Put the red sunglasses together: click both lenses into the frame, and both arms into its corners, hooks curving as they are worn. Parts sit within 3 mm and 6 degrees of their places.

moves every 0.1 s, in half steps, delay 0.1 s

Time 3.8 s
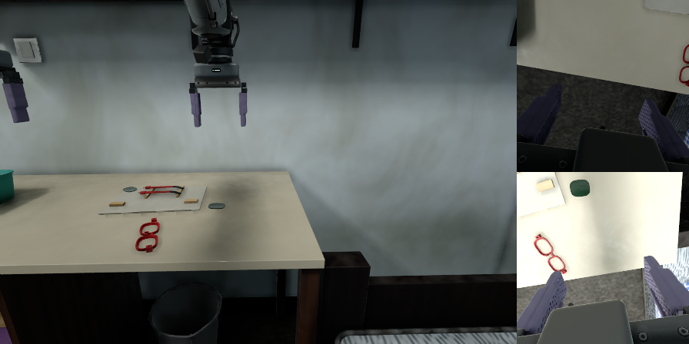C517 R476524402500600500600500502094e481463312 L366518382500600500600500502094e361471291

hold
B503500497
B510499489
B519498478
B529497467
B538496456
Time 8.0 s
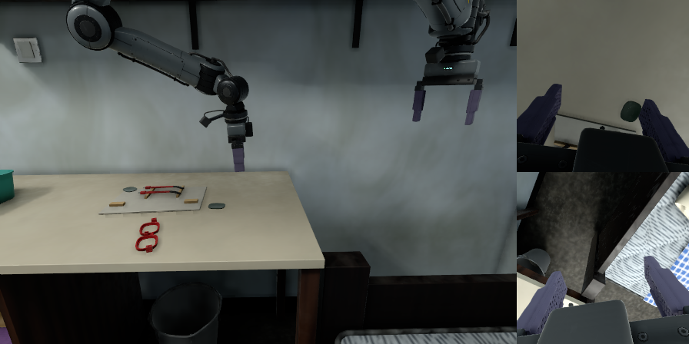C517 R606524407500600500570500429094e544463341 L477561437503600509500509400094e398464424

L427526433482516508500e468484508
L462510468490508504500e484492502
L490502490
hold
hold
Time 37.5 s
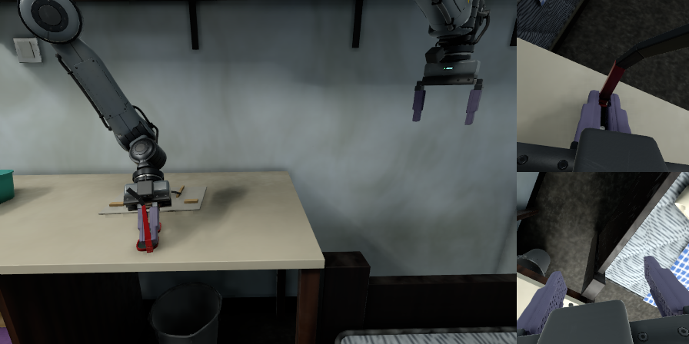C517 R606524407500600500570500429094e544463341 L440581371519571432404500473011e397468397

L500514502
L500516502
hold
hold
L500508500
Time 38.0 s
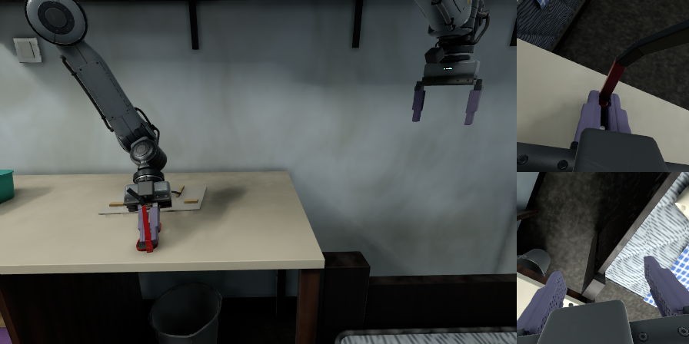C517 R606524407500600500570500429094e544463341 L440581371519569430404500474011e398468398

L500502500
L500498500
L500494500
hold
hold
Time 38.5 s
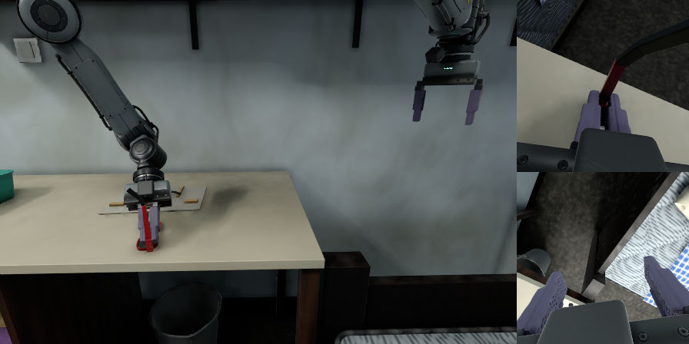C517 R606524407500600500570500429094e544464341 L440580371519571432404500473011e396467396

hold
hold
L500504500
L500506500500500500519
L500504500
hold
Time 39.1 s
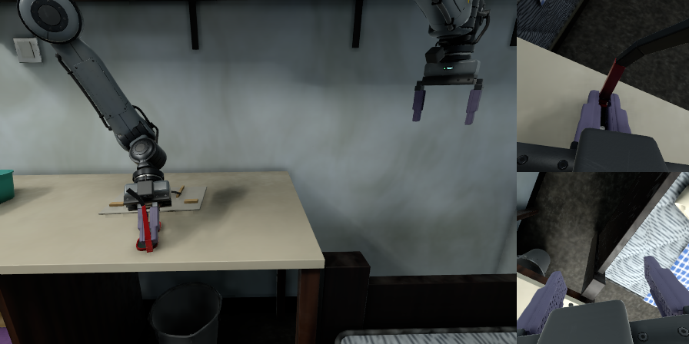C517 R606524407500600500570500429094e544464341 L440581371519571432404500473011e397468396

hold
hold
hold
hold
hold
L498492508
